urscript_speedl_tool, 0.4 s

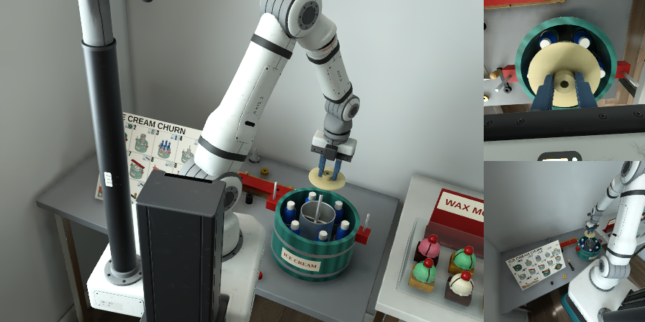R 293 842 1099, 0 100 0, 92 0 -39, 28. Base. Camera 1852, 4 59 80, 100 -6 0

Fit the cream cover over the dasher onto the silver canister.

speedl(in_tool([-0.086, -0.003, 0.030, 0.00, 0.00, 0.00]), a=5)
rq_move(204)
set_base([0.000, 0.000, 0.000])
